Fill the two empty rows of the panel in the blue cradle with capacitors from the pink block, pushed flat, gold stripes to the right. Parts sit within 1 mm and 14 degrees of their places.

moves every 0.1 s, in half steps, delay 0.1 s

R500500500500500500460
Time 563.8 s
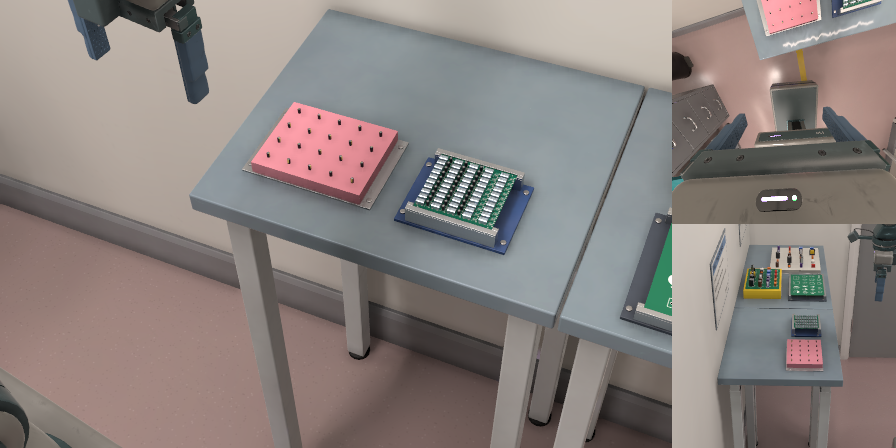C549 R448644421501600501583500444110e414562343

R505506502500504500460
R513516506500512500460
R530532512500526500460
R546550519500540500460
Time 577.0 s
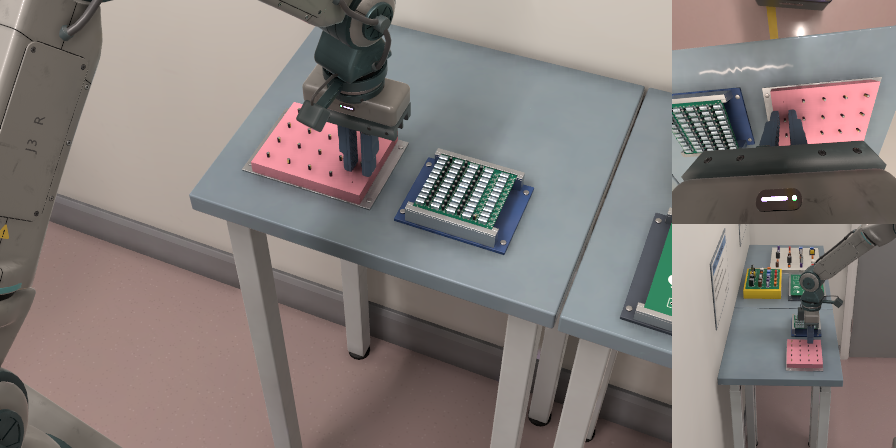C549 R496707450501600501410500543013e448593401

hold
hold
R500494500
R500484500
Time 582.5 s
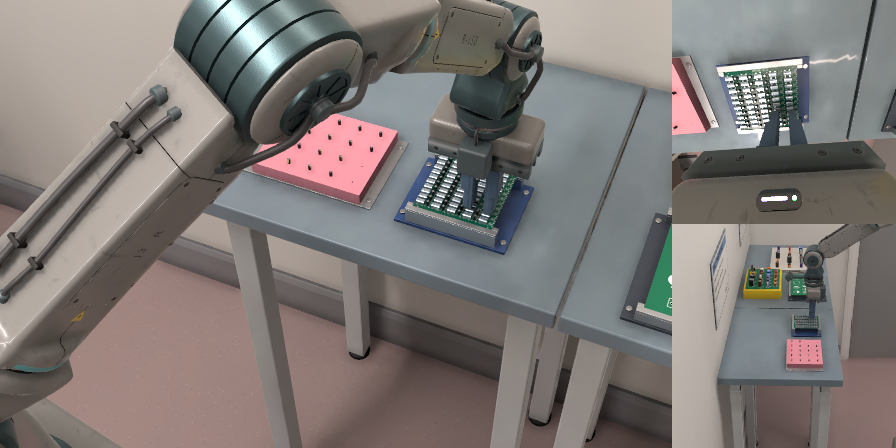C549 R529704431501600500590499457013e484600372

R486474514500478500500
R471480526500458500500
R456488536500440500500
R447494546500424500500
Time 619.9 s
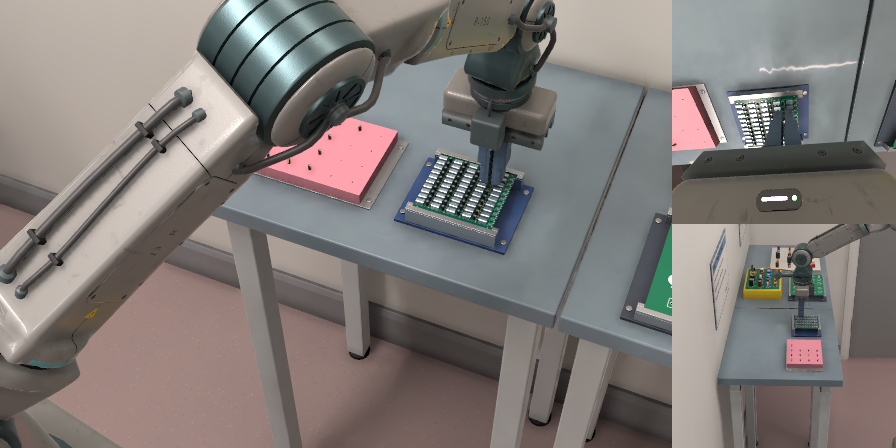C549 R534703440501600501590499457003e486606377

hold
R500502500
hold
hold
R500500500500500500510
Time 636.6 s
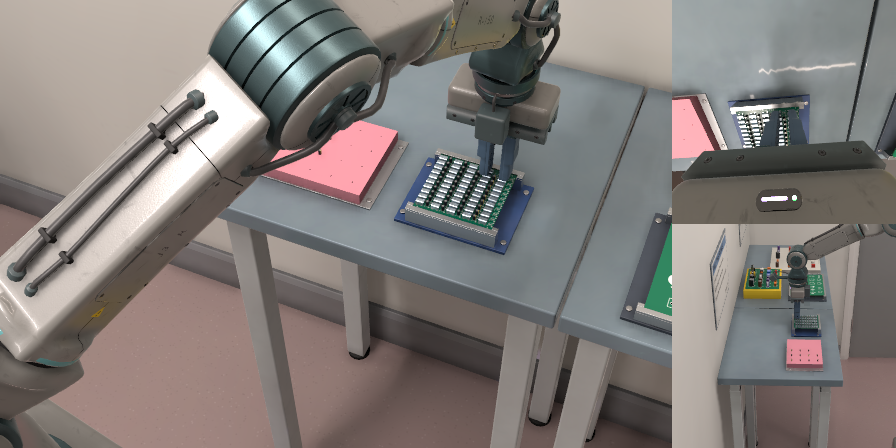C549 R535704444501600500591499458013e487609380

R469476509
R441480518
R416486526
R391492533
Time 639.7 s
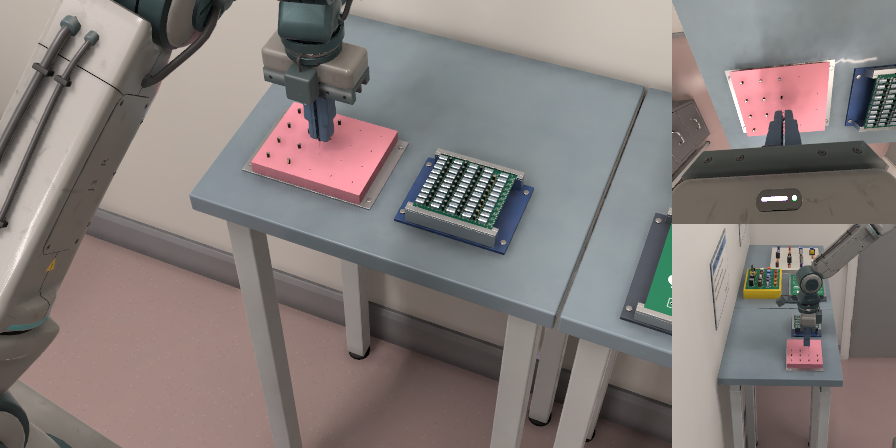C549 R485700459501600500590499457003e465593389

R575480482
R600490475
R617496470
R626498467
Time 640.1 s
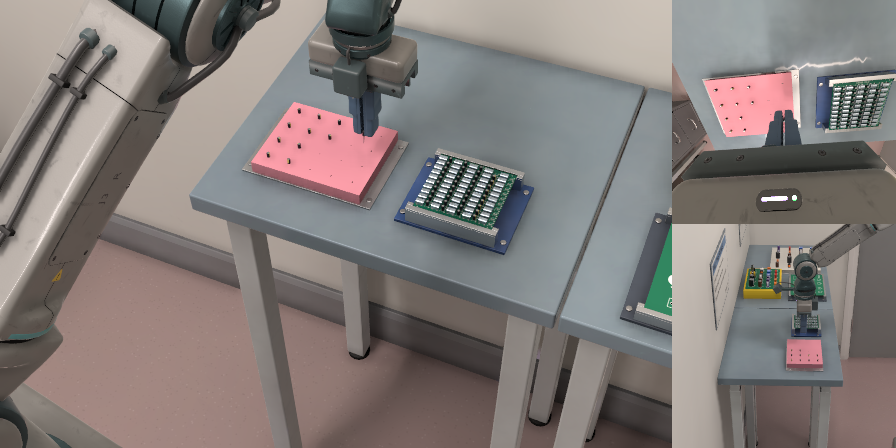C549 R501697455501600500590499457003e469594385

R631500467500498500500
R623502468e557548481
R609506471e550548485
R582510480
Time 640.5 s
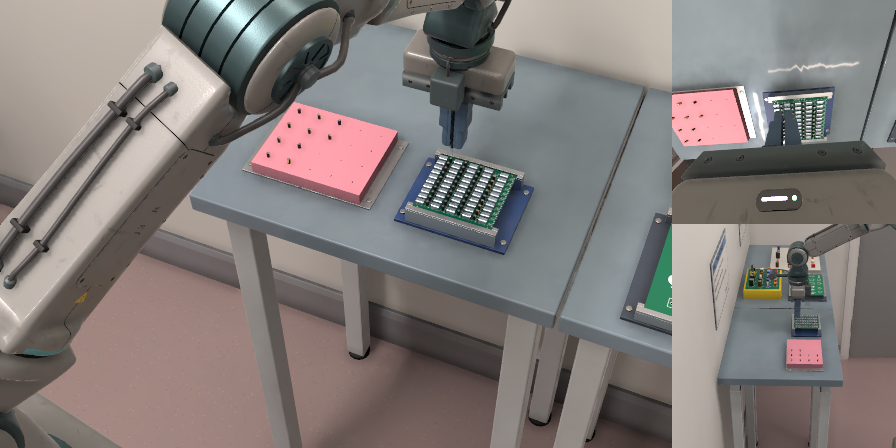C549 R526697448500600500591500458003e480602382

R553514488
R528520494
R511522496
R504518499
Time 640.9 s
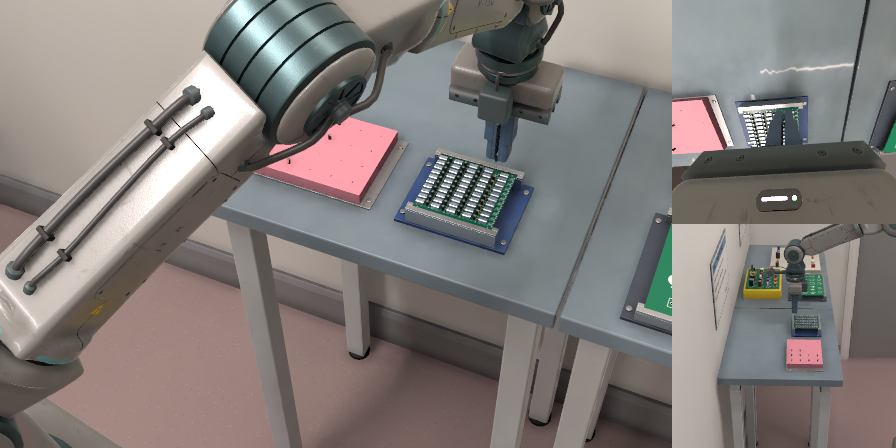C549 R536700446501600500591499458003e486609381

R498514501
hold
hold
R500500500
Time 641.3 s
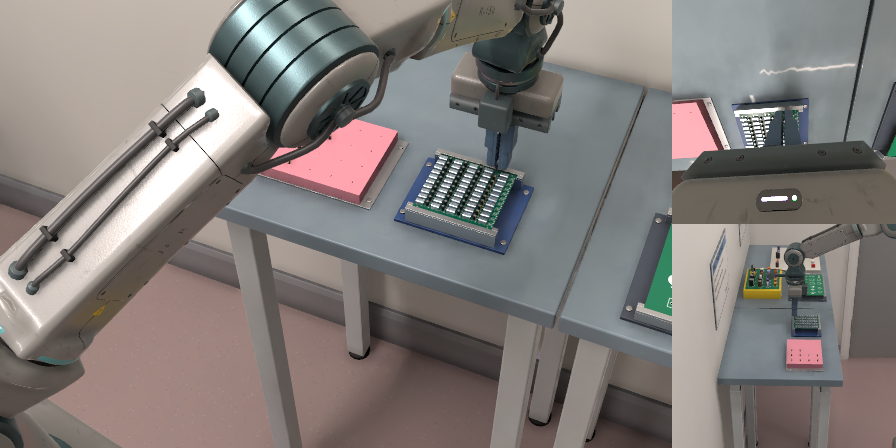C549 R536702446501600500591499458003e486610381

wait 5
R500504500
R500508500
R500512500
R500510500
hold
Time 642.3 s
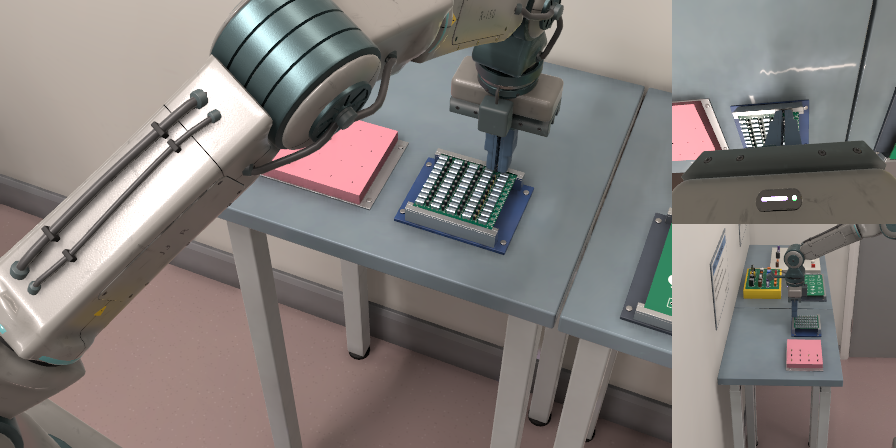C549 R536704446501600500591499458003e487611382

R500502500
hold
hold
R500500500500500500510
hold
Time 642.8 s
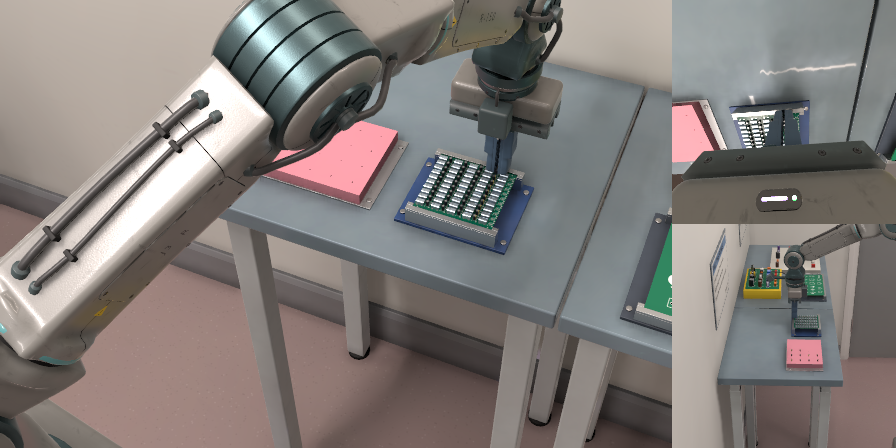C549 R536704446501600500591499458003e487611382

hold
hold
R500494500
R500488500
R493480503
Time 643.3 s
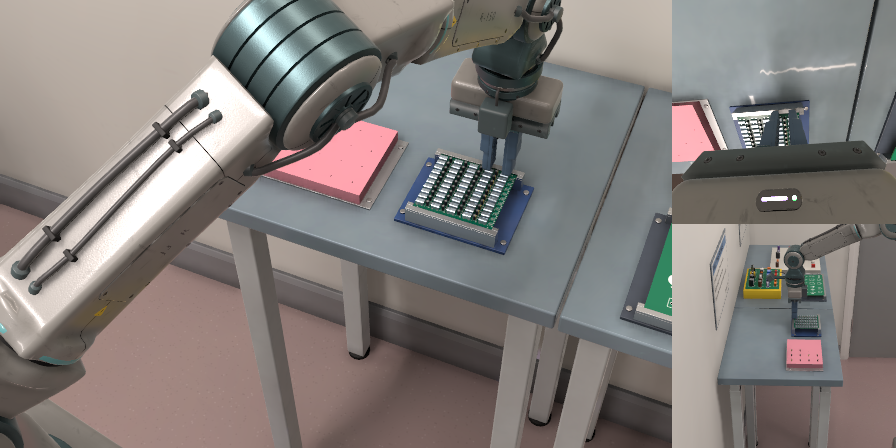C549 R536704446501600500591499458013e487611382

R479474508
R455476517
R431484526
R407490537
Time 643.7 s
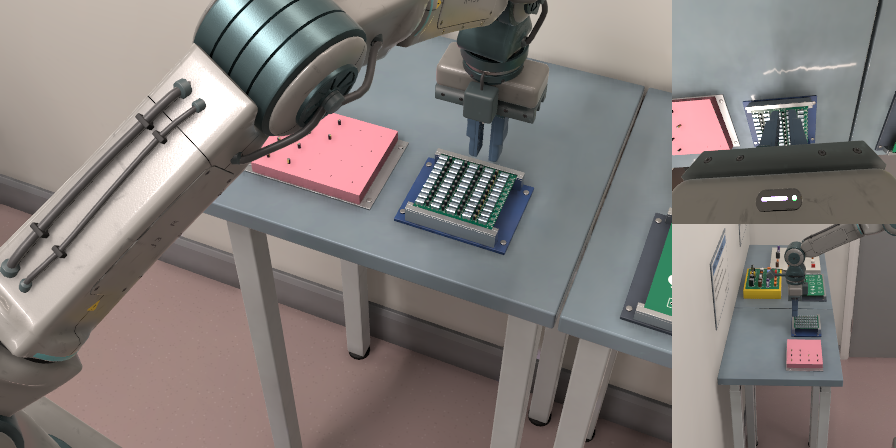C549 R532700447501600500591499458013e484607382

R390494544
R379498548
R375502549e454474526
R385504546
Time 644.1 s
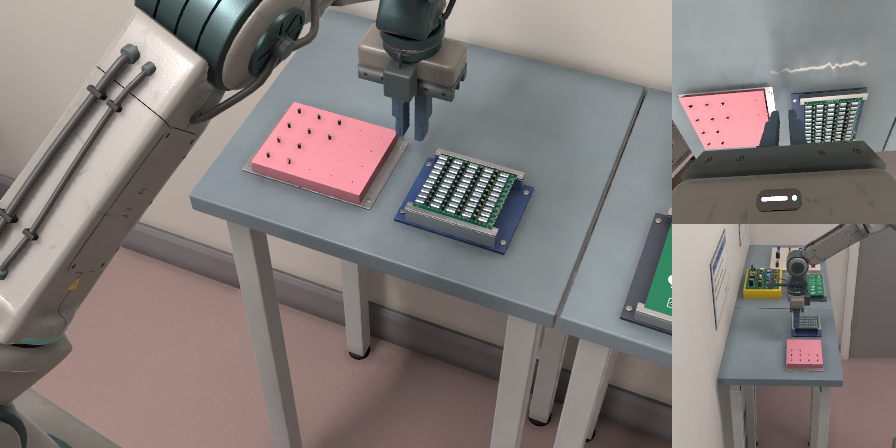C549 R511699456501600500591499458013e475600386

R399508538501502502500
R423516529
R448530520
R475536512500500500500
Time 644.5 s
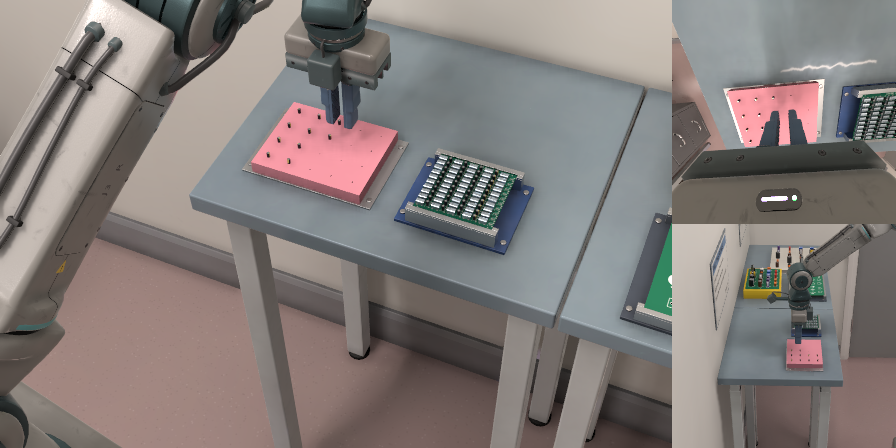C549 R489701464501600500590500457013e468597391

R489532504
R498520501
hold
hold
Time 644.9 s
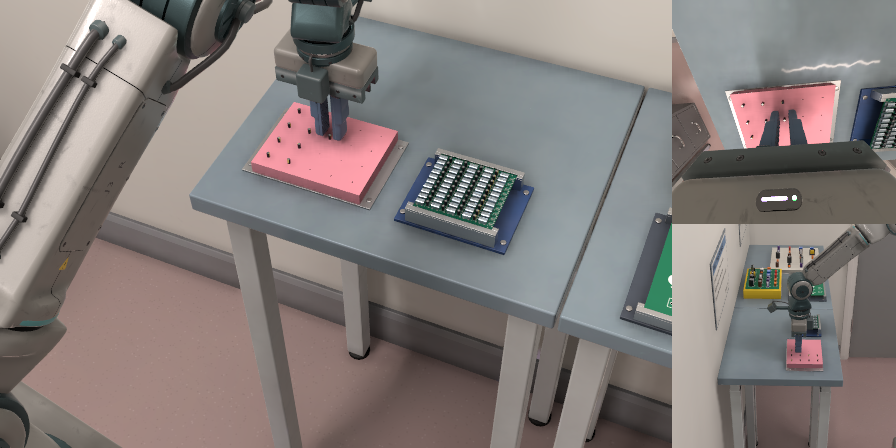C549 R487707465501600500590500457013e467600394

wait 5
R499500498500500500487
hold
R500500500
hold
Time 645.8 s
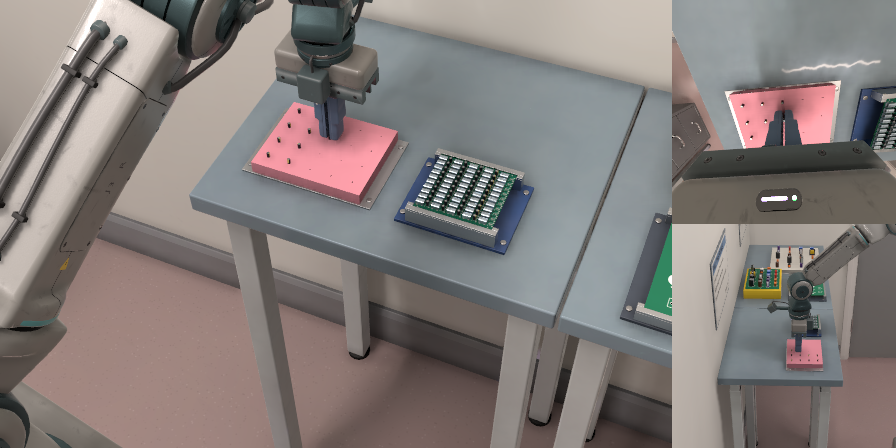C549 R487707465501600501590500457003e467600394

R500494500
R500484500
R500474500
R500470500
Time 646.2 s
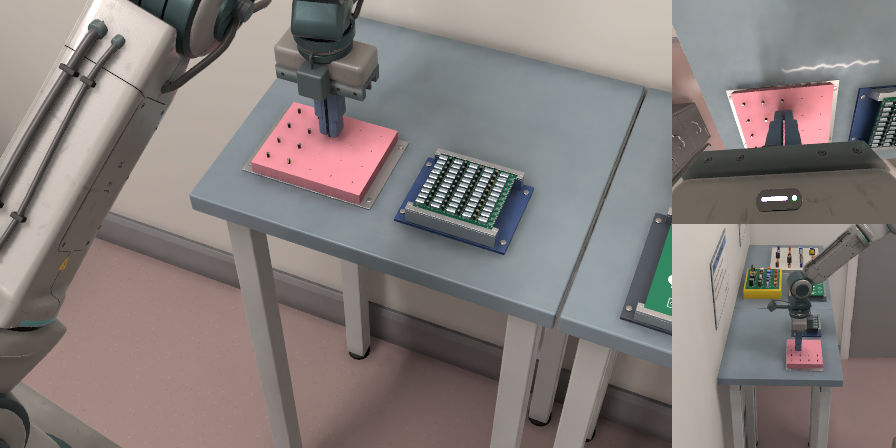C549 R487705465501600500590500457003e467599394

R505468496
R515468488
R532472473
R552480457
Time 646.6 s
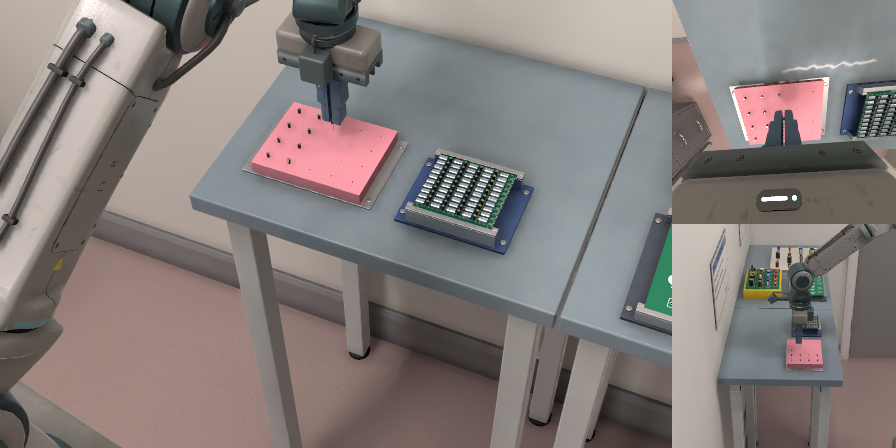C549 R489699464501600501590500457003e466596392

R570488441
R581494431
R589498425e538498449
R592498422
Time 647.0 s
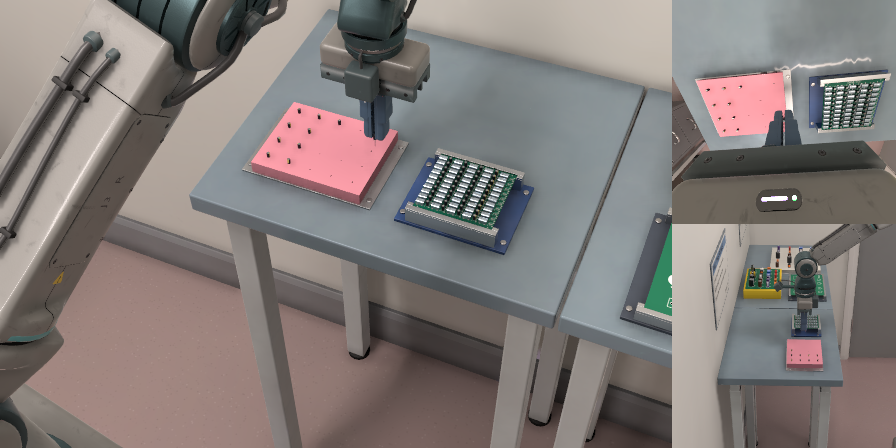C549 R501696454501600501590500457003e470594384

R592500422500498500500
R590500423
R584504429
R575506437
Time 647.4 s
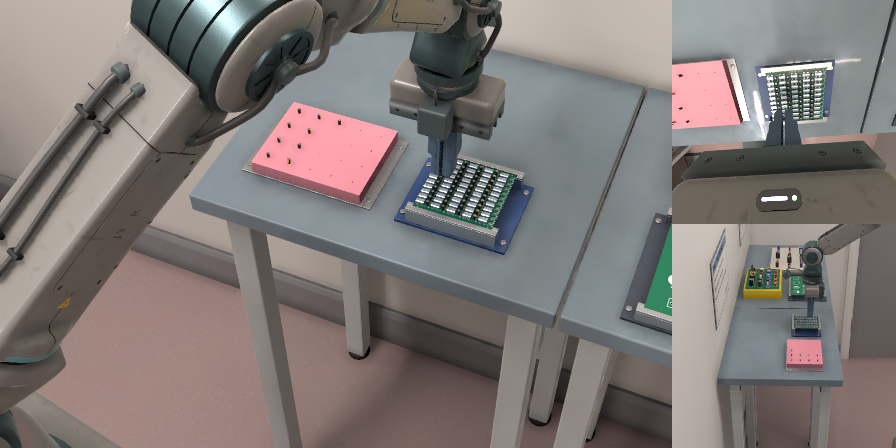C549 R519696438500600501591500458003e478594374

R557510453
R537514469
R520518484
R508522493
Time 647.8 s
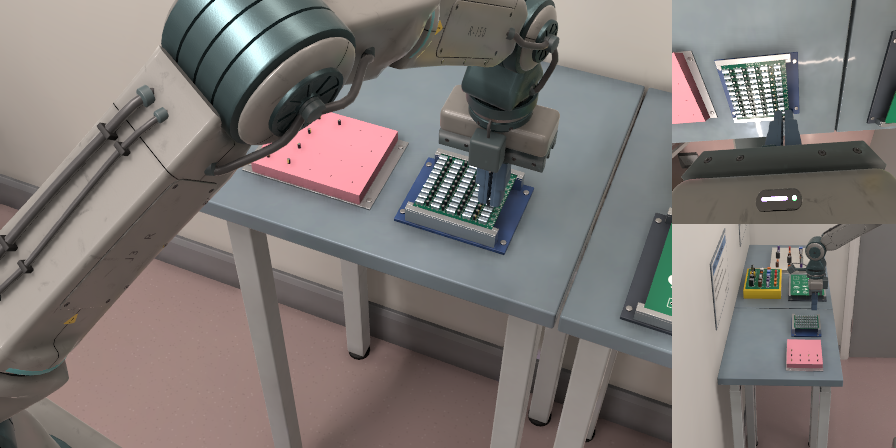C549 R532699428500600500591500458003e482597369

R501520497
R500514500
R498506501
R500502500
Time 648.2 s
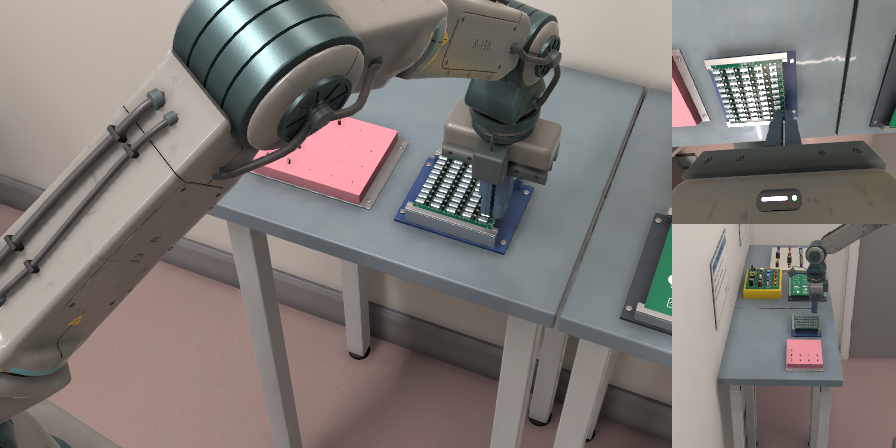C549 R533702427501600500591500458003e484598369

hold
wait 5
R500504500
R500508500
R498512501
